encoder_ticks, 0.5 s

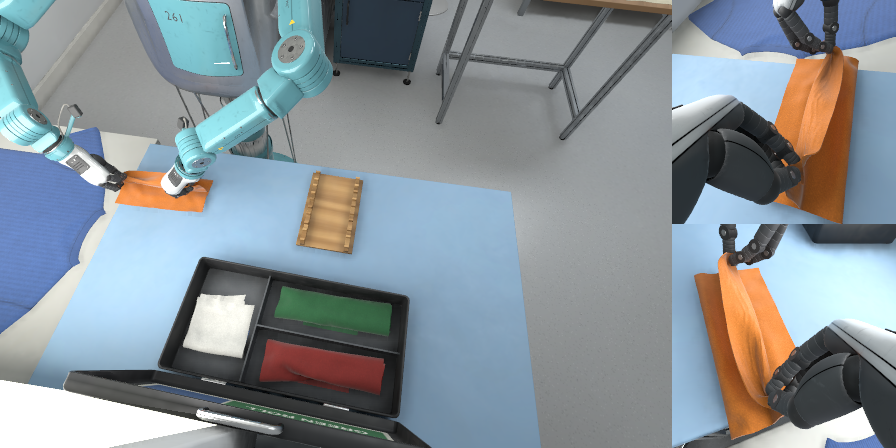R joints 57 46 -70 89 85 -63 0, 430 -189 904, -45 5 -89, 67 67 -31, 0, tips 15 44 122, 22 51 124, 4 54 124. L joints 87 19 -115 82 105 -38 15, 430 9 915, -47 -5 -88, -63 72 29, 0, tips 15 -44 122, 22 -56 125, 4 -55 124. Torso joints 391. Base. Camera 894 441 1683, -46 -4 -89, -14 99 3
2692,2570,1246,3064,3013,1330,2043,0,15,44,122,22,51,124,4,54,124,3040,2265,737,2980,3248,1621,2215,0,15,-44,122,22,-56,125,4,-55,124,391,0,0,2048

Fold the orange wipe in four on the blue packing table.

2705,2503,1245,2928,3061,1280,1986,0,17,55,117,21,44,120,4,51,123,2972,2226,797,2831,3338,1533,2085,0,17,-56,117,20,-45,121,4,-52,123,391,0,0,2048
